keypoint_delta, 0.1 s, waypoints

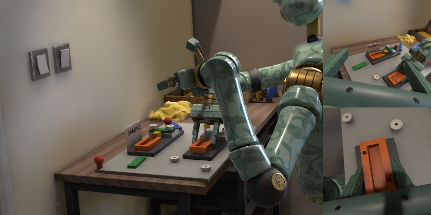R 103 492 1657, -25 77 -58, -92 -1 39, 52. L 34 260 1441, -46 27 85, 88 0 47, 110. Base. Camera 1394, -1 22 98, 100 7 0

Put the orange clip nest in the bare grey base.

R499508499493502506511502498 L500500500 B500500500
